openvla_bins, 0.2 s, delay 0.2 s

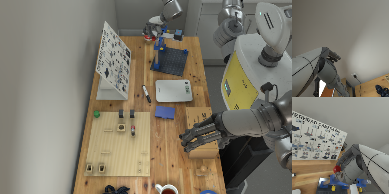R 44 -346 1418, 2 60 80, -81 -46 36, 13, tips 15 30 133, 25 63 135, 7 55 134, -11 47 60. L 147 110 624, -47 61 64, 86 17 48, 104, tips 9 10 133, 25 -112 135, 6 -113 135, -11 -113 131. Base. Camera 1229, 0 -59 -81

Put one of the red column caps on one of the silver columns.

130 127 133 128 128 128 1 128 128 128 128 128 128 128 128 128 128 128 128 128 128 128 128 128 128 255 128 128 128 128 128 128 128 128 128 128 128 128 128 128 128
